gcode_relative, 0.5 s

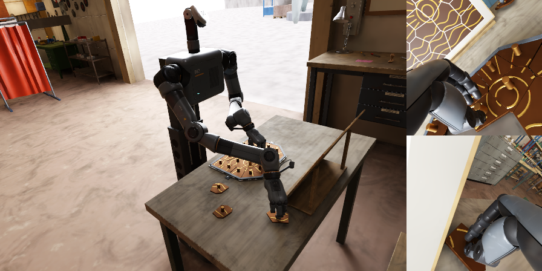R 704 -233 36, 5 -5 -100, 71 -70 7, 4, tips 16 32 123, 24 51 125, 6 55 124, -13 40 61. L 399 50 45, 7 0 -100, -99 12 -7, 20, tips 16 -28 123, 25 -64 124, 6 -64 124, -13 -40 62. Base. Camera 1073 -907 802, -66 58 -47, 70 71 -10

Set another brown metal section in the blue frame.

T1 G91 G1 X-65.7 Y28.6 Z36.1 A0.2 B0.0 C31.0 S0.0
T1 M100 (thumb) 0.6 5.1 -1.8
T1 M100 (index) -0.2 -2.6 -0.7
T1 M100 (middle) 0.0 -1.6 -0.7
T1 M100 (ring) -0.1 1.0 -2.4
T2 G91 G1 X2.8 Y29.8 Z27.1 A-0.1 B0.0 C-1.4 S20.7
T2 M100 (thumb) -0.1 -1.2 0.0
T2 M100 (ring) 0.2 0.0 2.6
